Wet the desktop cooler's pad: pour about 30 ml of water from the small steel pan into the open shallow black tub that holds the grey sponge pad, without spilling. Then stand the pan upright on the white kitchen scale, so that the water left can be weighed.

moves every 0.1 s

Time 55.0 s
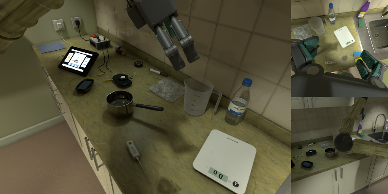C537 R515540345551584517518508402112e384551359

hold
hold
R502502499499499500500
R507505499498497501500
R511510498497495502500e507489499
R515514497496494503500e509485498
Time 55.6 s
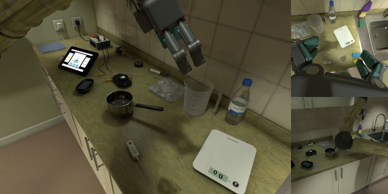C537 R519543344549586516523505403112e386549359

R518518497495492503500e512483498
R521522498494489504500e516481498
R523527498493487505500e518478497
R523532498493485506500e520475496
R522536500493483506500e521473494
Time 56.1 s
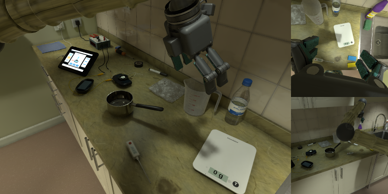C537 R531558344537592515545496411112e394538358

R521540502493481507500e524471493
R518543505494478507500e525470491
R515545508496476507500e526468489
R510547512497474507500e527468487
R504548516498472507500e528467485
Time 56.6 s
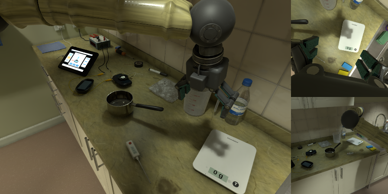C537 R539582348518597518579497439112e409521353

R499547520500471507500e528468483
R493545524502471506500e528468481
R487542528504470506500e528469480
R481538532505470505500e527470479
R476533535507470504500e526472478
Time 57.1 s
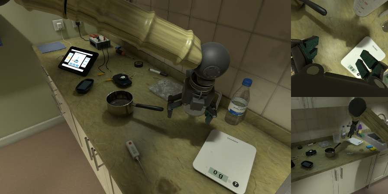C537 R533606363495597525599508490112e424505344

R472527536508471503500e525474477
R469521536509472503500e524476477
R467515536510474502500e523478478
R467510534511476501500e521480479
R468505532511479501500e519483480
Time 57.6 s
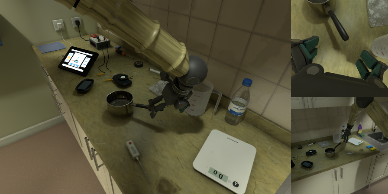C537 R516616382477591534591509540112e436493333

R470501529510481501500e517486482
R473499525509484500500e515488484
R476498521508487500500e513489486
R481497516507490500500e511492489
R486497511505493500500e508495492
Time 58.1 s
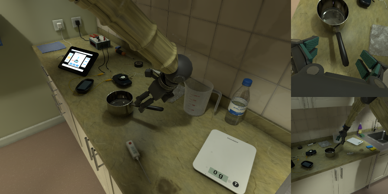C537 R503615393467586539578501563112e443488325

R492497506503496500500e505497495
R496498502502498500500e502499498
Re501500500
hold
hold
R500503502500498500460
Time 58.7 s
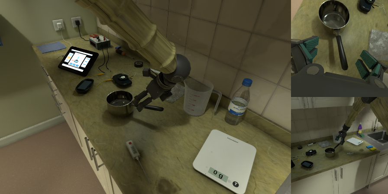C537 R502615395466585540576500565112e444487324

R500507504500495500460
R499510506500490500460
R499511507500485500500
R498511506500483500500
R497512505500482500460
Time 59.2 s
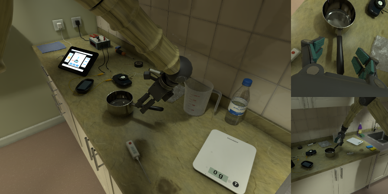C537 R501620397458585532561500579078e450492329

R495513506500482500477
R493516506500484500500
R492519507500491500500
R491518506500497500500
R492513504
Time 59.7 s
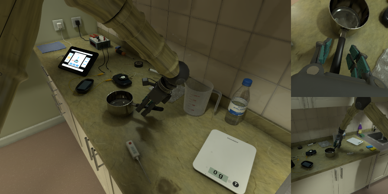C537 R498629401452585522542500591056e455499335

R495507502
R497503500
R499501500
hold
hold
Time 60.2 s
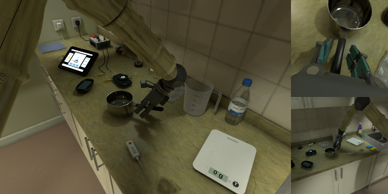C537 R497632402452585522542500591056e455500336

hold
hold
hold
R499499499
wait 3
R499499500500500500460
R499499500500500500460
R499499500500500500460
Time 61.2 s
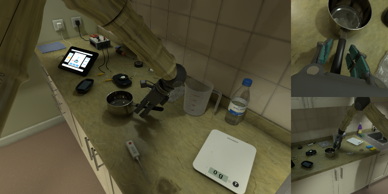C537 R497631401452585522542500591044e454500336

R500500500500500500460
R500500500500500500480
hold
hold
hold
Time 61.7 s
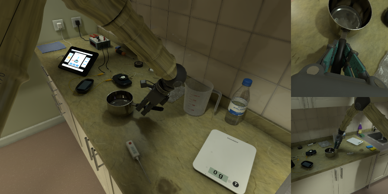C537 R497631402452585522542500591019e455500336

R499496500
R498491500
R495481502
R490473503
R480467506501501502500
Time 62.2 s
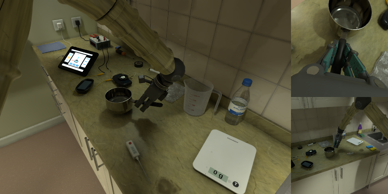C537 R495625402453586521542500591019e450497334

R470467509501504502500
R462471510501506502500
R458476510500508501500
R456481510497509502500
R456484511495509503500
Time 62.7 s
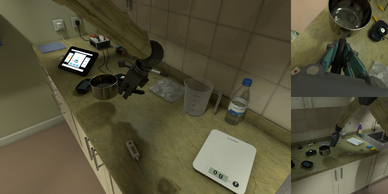C537 R475612407456586526553502584019e430489328

R459485512491509503500
R462486512488509503500
R465487513486508503500
R468488513486507503500
R471489514486506503500
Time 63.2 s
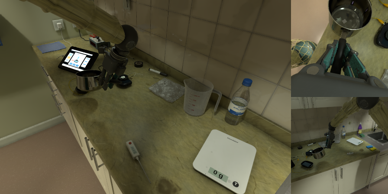C537 R455605414458590512566521572019e409493331

R472490515486506502500
R472492516486506502500
R473493516487505502500
R476495516489504502500
R478498515491504502500
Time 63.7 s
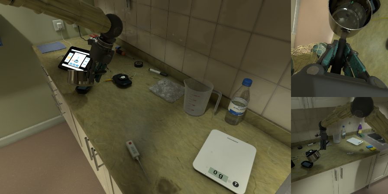C537 R440602422457590492572539557019e400502337

R481500512494503501500
R485501510497501501500
R490501506499500502500
R494501503
R498499501501501501500
